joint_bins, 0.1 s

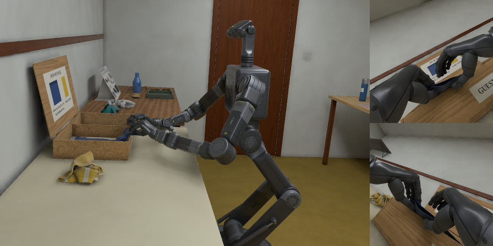R joints 37 28 -61 86 -110 -21 154, 569 4 941, 71 58 -40, 31 26 91, 39, tips 15 20 124, 21 74 125, 4 74 125, -12 74 122, -28 76 109. L joints 28 30 -55 95 -82 -30 117, 565 57 938, 85 -34 -41, -38 15 -91, 1, tips 15 -35 125, 22 -51 126, 3 -51 127, -13 -47 122, -28 -49 109. Torso joints 325. Base. Camera 448 1896 1447, -8 -97 -24, -100 7 5

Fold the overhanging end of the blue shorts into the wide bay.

122 127 136 131 134 130 117 102 128 128 128 128 128 128 128 128 128 128 128 128 128 128 128 128 128 128 128 128 128 128 0 128 128 128 128 128 128 128 128 128 128 128 128 128 128 128 128 128 128 128
